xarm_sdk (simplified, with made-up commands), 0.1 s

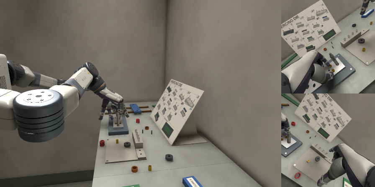R 564 17 942, 0 0 -100, 100 9 0, 72, tips 15 -12 123, 15 105 124, 6 44 75, -10 40 67, -21 39 62. L 573 244 854, 1 -20 -98, -99 17 -4, 11, tips 15 -28 124, 15 -66 125, 6 -43 74, -10 -40 66, -21 -39 59. Base. Camera 555 -724 1209, 16 96 -22, 99 -17 0
right.set_servo_cartesian([564.1, 17.3, 942.4, 179.8, 0.1, 94.9])
right.set_gripper_position(637)
right.move_thumb(15.2, -12.2, 123.0)
right.move_index(15.4, 105.4, 123.8)
right.move_middle(6.3, 43.9, 74.6)
right.move_ring(-9.9, 40.1, 67.2)
right.move_little(-21.5, 38.6, 62.0)
left.set_servo_cartesian([573.0, 244.0, 853.8, -177.8, -11.0, -100.0])
left.set_gripper_position(100)
left.move_thumb(15.1, -28.1, 123.9)
left.move_index(15.1, -65.7, 125.2)
left.move_middle(6.2, -43.1, 73.9)
left.move_ring(-9.8, -40.3, 65.8)
left.move_little(-21.0, -39.1, 59.2)
base.move(0.0, 0.0, 0.0)

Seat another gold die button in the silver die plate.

right.set_servo_cartesian([564.5, 16.0, 942.4, 179.8, 0.1, 94.9])
right.move_thumb(14.9, -12.0, 123.1)
right.move_index(15.6, 105.7, 124.2)
right.move_middle(6.4, 43.8, 74.3)
right.move_ring(-9.7, 40.3, 66.7)
right.move_little(-20.5, 38.6, 60.0)
left.set_servo_cartesian([573.4, 242.7, 852.8, -177.8, -11.0, -100.0])
left.set_gripper_position(98)
left.move_thumb(14.9, -28.4, 123.9)
left.move_index(15.2, -65.2, 125.3)
left.move_middle(6.1, -43.2, 74.2)
left.move_ring(-9.9, -40.2, 65.8)
left.move_little(-21.3, -39.3, 58.6)
base.move(0.0, -0.1, 0.0)
